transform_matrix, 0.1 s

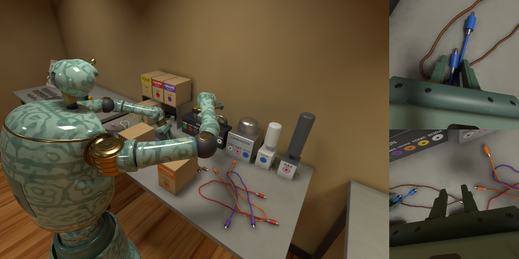R 624 -304 189, 25 -3 -97, -7 -100 1, 29. L 623 -20 20, 16 -50 -85, -95 -31 1, 30. Base. Camera -139 -745 732, 70 50 -51, 60 -80 4
right matrix: 0.965 -0.074 0.251 0.624 -0.069 -0.997 -0.030 -0.304 0.252 0.011 -0.968 0.189; gripper: 0.029
left matrix: 0.270 -0.950 0.159 0.623 -0.807 -0.313 -0.500 -0.020 0.525 0.006 -0.851 0.020; gripper: 0.030
base: 0.000 0.000 0.000

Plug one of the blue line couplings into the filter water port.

right matrix: 0.965 -0.074 0.250 0.625 -0.069 -0.997 -0.029 -0.304 0.251 0.011 -0.968 0.188
left matrix: 0.270 -0.949 0.160 0.623 -0.808 -0.314 -0.498 -0.021 0.523 0.005 -0.852 0.017
base: 0.000 0.000 -0.001
